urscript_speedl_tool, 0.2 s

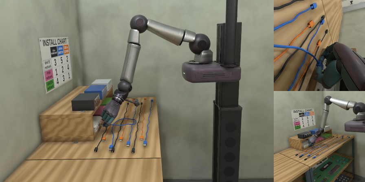R -184 462 1236, -56 83 0, -1 0 -100, 4, tips 17 33 106, 18 59 108, 7 45 63, -10 43 56, -22 41 51. Base. Camera 496, -1 22 97, 100 5 0

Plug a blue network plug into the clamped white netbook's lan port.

speedl(in_tool([-0.018, -0.004, 0.014, 0.00, 0.00, 0.00]), a=5)
rq_move(255)
set_thumb([0.000, 0.000, 0.000])
set_index([0.000, 0.000, 0.000])
set_middle([0.000, 0.000, 0.000])
set_ring([0.000, 0.000, 0.000])
set_little([0.000, 0.000, 0.000])
set_base([0.000, 0.000, 0.00])
